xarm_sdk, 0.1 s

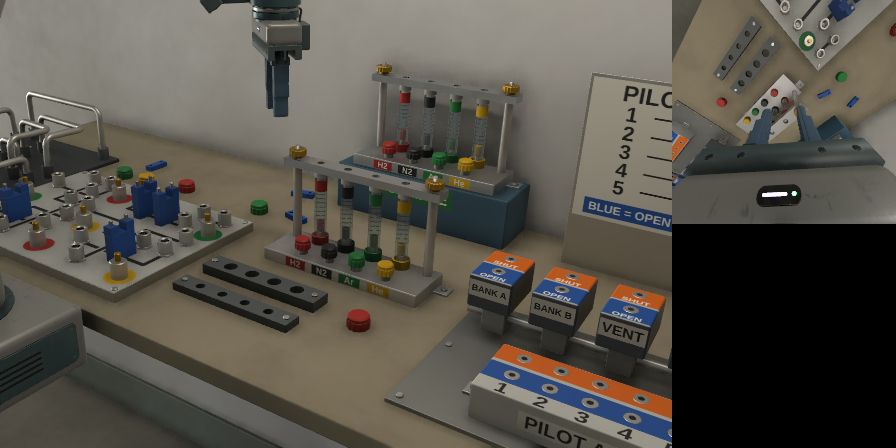R 473 -210 1094, 1 0 -100, 64 77 0, 36. Base. Camera -357 -849 1369, 77 49 -40, 55 -83 3
arm.set_servo_cartesian([473.3, -209.8, 1094.5, 179.7, 0.7, 139.9])
arm.set_gripper_position(276)
base.move(0.0, 0.0, 0.0)

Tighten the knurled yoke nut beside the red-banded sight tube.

arm.set_servo_cartesian([463.2, -209.2, 1089.4, 180.0, 0.4, 139.9])
